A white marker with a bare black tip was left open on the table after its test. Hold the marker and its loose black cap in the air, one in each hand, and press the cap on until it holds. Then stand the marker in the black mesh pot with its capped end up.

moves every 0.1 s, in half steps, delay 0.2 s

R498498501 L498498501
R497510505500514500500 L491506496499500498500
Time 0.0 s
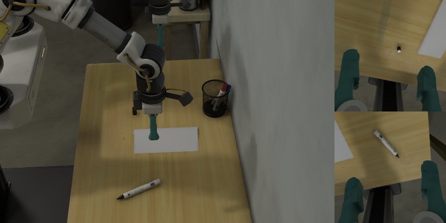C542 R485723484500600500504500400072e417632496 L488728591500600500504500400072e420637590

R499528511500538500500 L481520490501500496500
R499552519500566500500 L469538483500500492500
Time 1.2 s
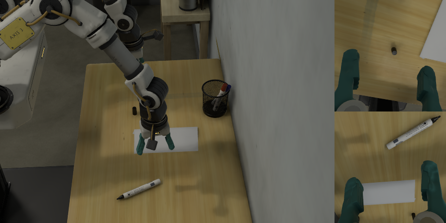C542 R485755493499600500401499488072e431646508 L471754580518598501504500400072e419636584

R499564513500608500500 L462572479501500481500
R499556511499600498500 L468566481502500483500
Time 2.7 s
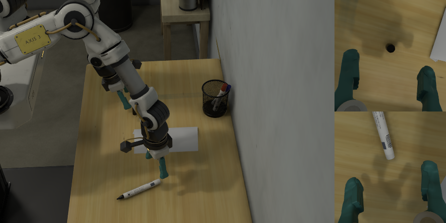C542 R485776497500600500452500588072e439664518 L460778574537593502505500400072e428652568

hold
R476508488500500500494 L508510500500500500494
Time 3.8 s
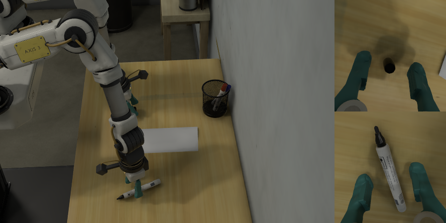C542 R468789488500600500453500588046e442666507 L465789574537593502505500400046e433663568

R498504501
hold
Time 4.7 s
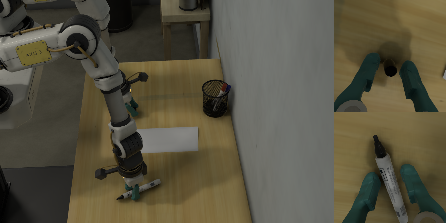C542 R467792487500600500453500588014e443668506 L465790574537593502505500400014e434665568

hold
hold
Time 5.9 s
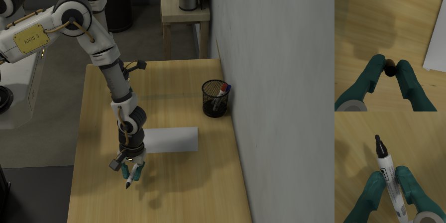C542 R467779494495598482400496504013e435659522 L465777573540591491505488401013e431652581

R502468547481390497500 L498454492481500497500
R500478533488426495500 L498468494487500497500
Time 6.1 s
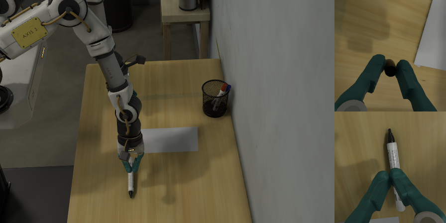C542 R467777497501597477403495476000e434657525 L465774573541590486505483402013e430650584

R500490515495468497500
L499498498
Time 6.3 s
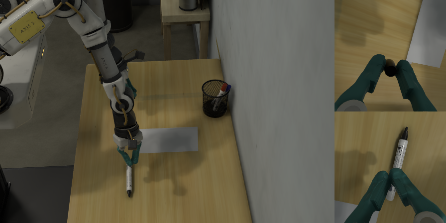C542 R467773502514595472423493437000e428653532 L465769572543588480505475403013e428646591

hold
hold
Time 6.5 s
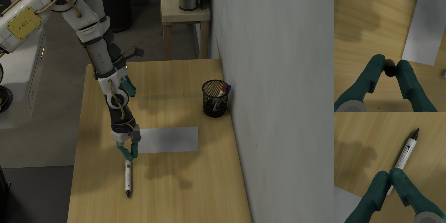C542 R467773503516595472427493432000e428653532 L465768572543588478505474404013e428646592

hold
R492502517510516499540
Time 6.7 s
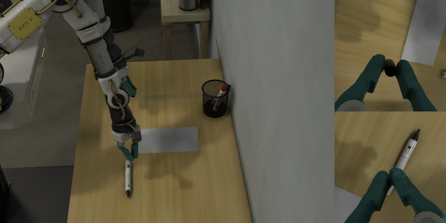C542 R467773503516595472427492432000e428653532 L465768572543588478505474404013e428646592

R486504533520536499540
R479508547531558500540
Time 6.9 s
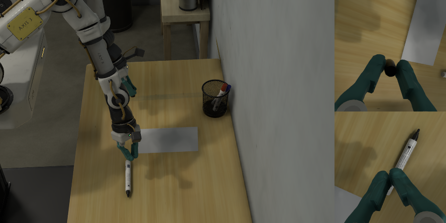C542 R467773503516595473427493432000e428653532 L465768572543588478505474404013e428646592

R478508549536570503540
R480508544534572506540
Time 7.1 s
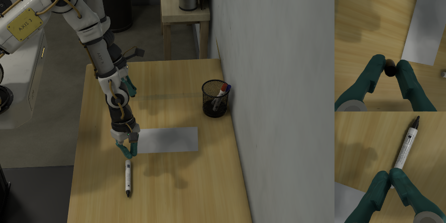C542 R465774508512597480416499446000e429652529 L465768572543588478505474404013e428646592

R486506533531564508540
R489504521523550509532
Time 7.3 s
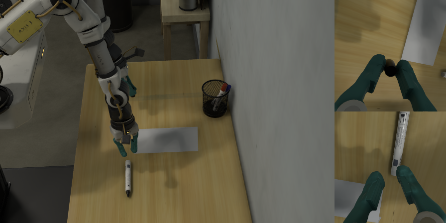C542 R463775512507599489405503468040e430651524 L465768572543588478505474404013e428646592

R493502514516536506500
R496500507509520504500
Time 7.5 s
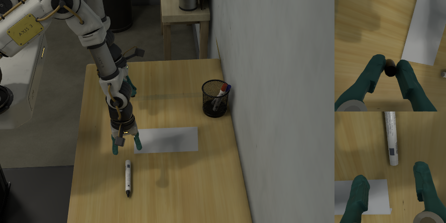C542 R463775515502600496401502485072e432651520 L465768572543588479505474404013e428646592

hold
hold
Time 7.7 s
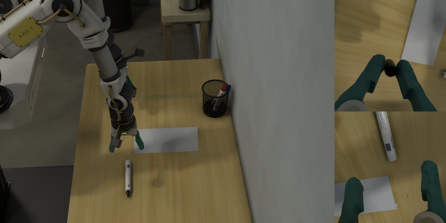C542 R462776516501600499400501494072e432651519 L465768572543588479505474404013e428646592

hold
R499510473500500500494
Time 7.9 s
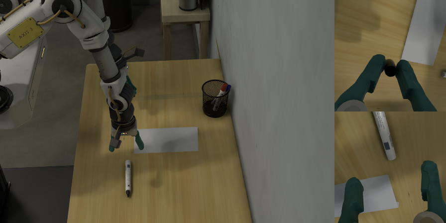C542 R462776516500600500400500494072e432651518 L465768572543588479505474404013e428646592

R501522446500500500487
R502538419
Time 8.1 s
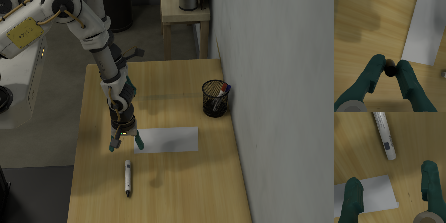C542 R462776516500600500400500494072e432651518 L465768572543588479505474404013e428646592

R503548415500500500481
R501556425
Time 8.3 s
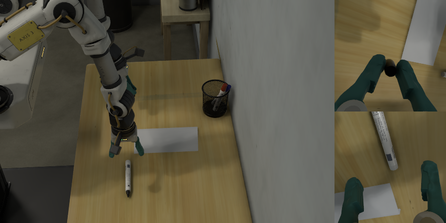C542 R463779508500600500400500494072e436654512 L465768572543588478505474404013e428646592

R499556447500500500488
R498546469
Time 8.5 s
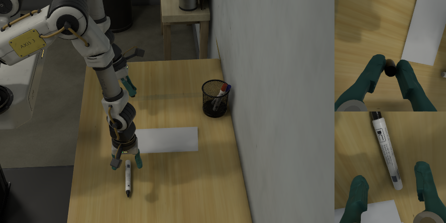C542 R463783501500600500400500495053e437656509 L465768572543588479505474404013e428646592

R498534484499500498494
R499520496
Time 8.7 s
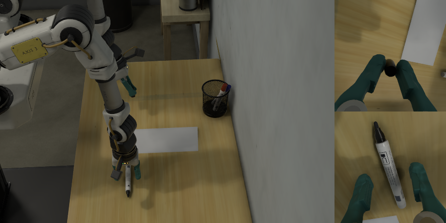C542 R463790496500600500400500495046e441663502 L465768572543588479505474404013e428646592

R499510498
R500504500
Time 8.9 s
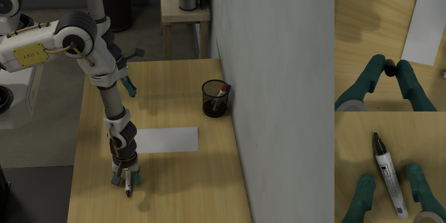C542 R463792496500600500400500494040e442664502 L465768572543588479505474404013e428646592

hold
hold
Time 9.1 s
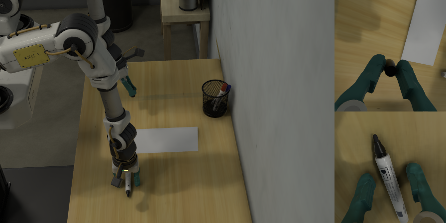C542 R463793496500600500400500494040e442665501 L465768572543588479505474404013e428646592

R498498501500500500460
hold
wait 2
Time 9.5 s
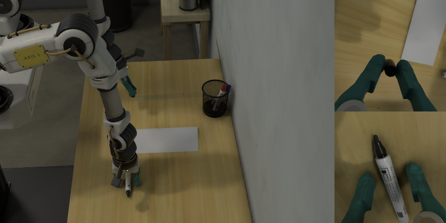C542 R463793496500600500400500494040e442665501 L465768572543588479505474404013e428646592

hold
hold
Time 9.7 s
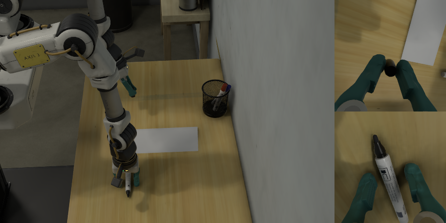C542 R463793496500600500400500494026e442665501 L465768572543588479505474404013e428646592

hold
hold
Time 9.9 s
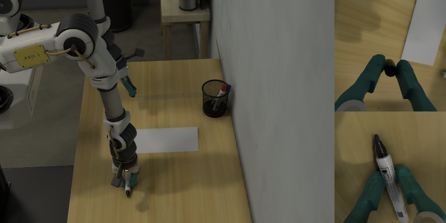C542 R463793496500600500400500494013e442665501 L465768572543588479505474404013e428646592

R499480502496484501500 L498490501
R500462506492464500500 L498482499
R502446514483432498500 L499472496493500498500
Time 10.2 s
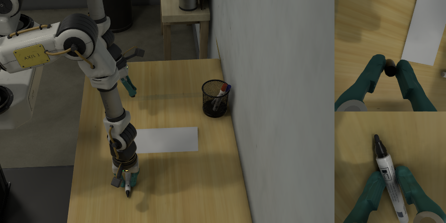C542 R463792496500600499400500492013e442665502 L465768572543588479505474404013e428646592

R501446520476406496500 L498468494485500498500
R506446530473388492500 L498464494481500497500
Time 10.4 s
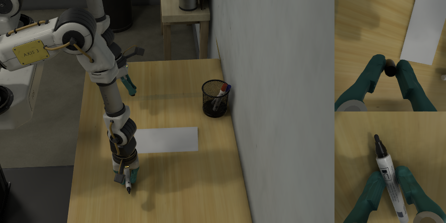C542 R463787497501600495403500474013e440661506 L465765571543587478505473404013e426644592

R508448537472384489500 L498464492479500497500
R510450547475384484500 L497464488479500497500
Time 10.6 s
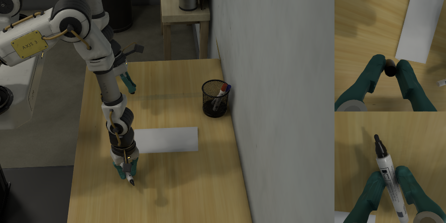C542 R463784498504599490413499450013e439658510 L465763571544586474505469405013e425643595

R510454553479384481500 L498464486477500498500
R509456560483384475500 L498464484477500498500
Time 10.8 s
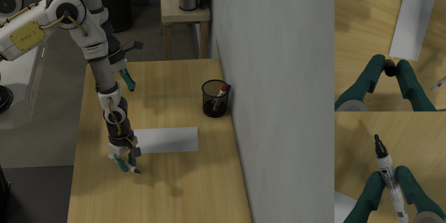C542 R464779502513598485438496422013e435654517 L465760570545584469504463407013e424642600

R508458564489384474500 L498466484477500498500
R508460570497384472500e473478517 L499468482477500498500
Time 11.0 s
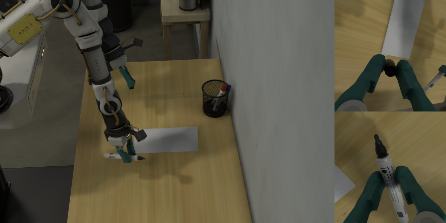C542 R465775507525596486471493405013e431651524 L465757569545581463504456410013e422641605

R506464573501384473500 L498470478475500498500
R505468575507384471500 L497470474473500499500
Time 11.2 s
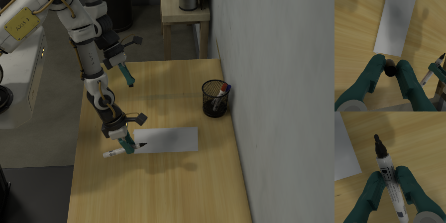C542 R467770515539592498516491402013e426647528 L465753567546577456504448414013e419641612

R504470578511384472500 L497472472473500499500
R501474576519386477500 L499478471471502499500
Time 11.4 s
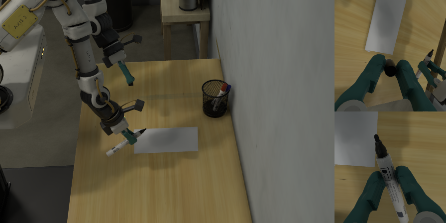C542 R467767520544589510543489410013e425647528 L465751565546574451504443418013e418641614

R498478573522388480500e528516466 L500486469471502499500
R494484566523396486500 L501494473475502500500
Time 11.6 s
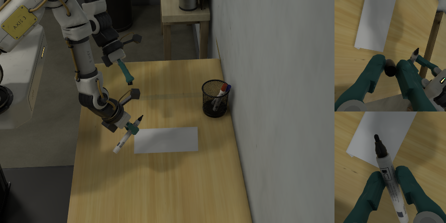C542 R467765527544585530571487431013e425646526 L464748563547569445504436423013e416643619

R493488553520410491500 L500500475484500500500
R494492541515434494500 L499504482
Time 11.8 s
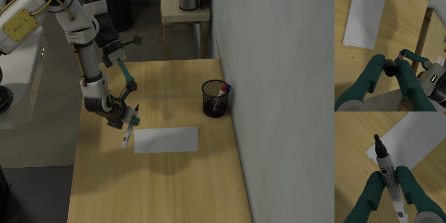C542 R467763535535579550591486460013e428647523 L465747560546564438504429429013e416647625

R495496530510456497500 L498504486498500499500
R497498519506478498500 L498504492
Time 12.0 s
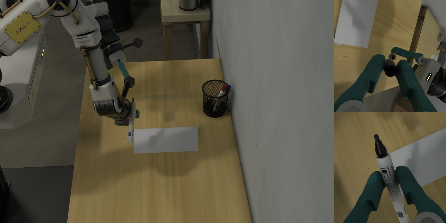C542 R466762540521575562598485486013e430649522 L465747558546561435503426433013e417650628

hold
hold
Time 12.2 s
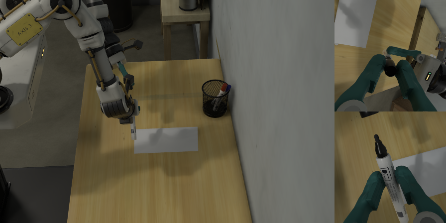C542 R466762543512573567599484499013e432652522 L465748557546560435503426433013e418651627

hold
hold
